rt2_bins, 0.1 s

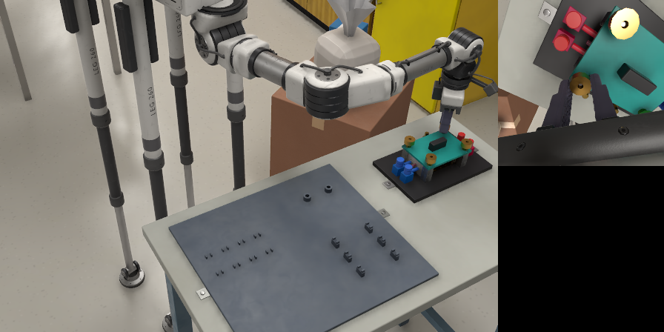R 704 321 80, 0 0 -100, 50 -86 0, 24. Base. Camera 1258 -885 1038, -54 52 -66, 70 72 0

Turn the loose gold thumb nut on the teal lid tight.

0 128 128 128 128 128 116 221 128 128 128
